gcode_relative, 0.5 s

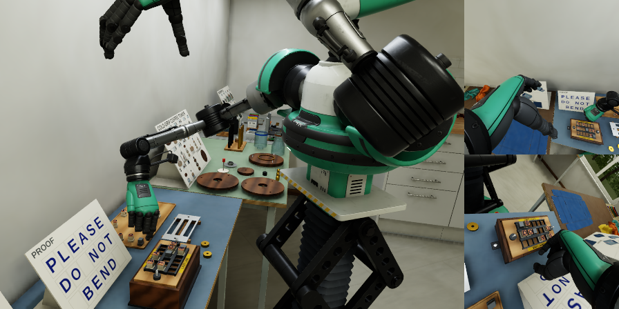R 437 -150 123, 8 -13 -99, -17 98 -14, 10, tips 15 29 124, 15 65 126, 6 43 74, -10 40 66, -22 39 60. L 453 83 596, 0 -35 -94, -100 0 0, 96, tips 15 12 123, 21 -106 124, 4 -106 125, -13 -107 122, -28 -104 102. Base. Camera 524 677 611, -34 -89 -31, -94 34 6

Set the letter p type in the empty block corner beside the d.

T1 G91 G1 X18.3 Y-72.4 Z-21.7 A4.3 B-3.9 C-38.7 S9.6
